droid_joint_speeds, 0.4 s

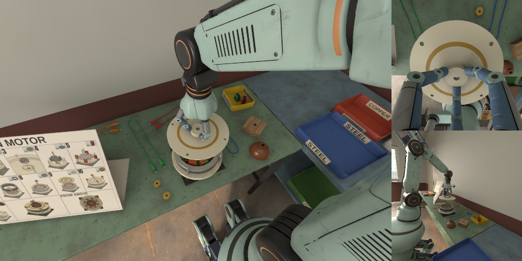R joints -9 -11 121 -2 59 130, 314 46 207, 0 0 -100, -51 -86 0, 37, tips 0 -27 146, 23 13 145, -23 13 146. Torso joints 163. Base. Head -25 55. Camera 46 180 623, 52 -24 -82, -42 -91 0

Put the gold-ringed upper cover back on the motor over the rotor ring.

[-0.01, 0.02, 0.03, 0.00, -0.04, 0.01, 0.84, 0.000, 0.000, 0.000, 0.000, 0.000, 0.000, 0.000, 0.000, 0.000, 0.000, 0.000, 0.000, 0.000, 0.00, 0.00]
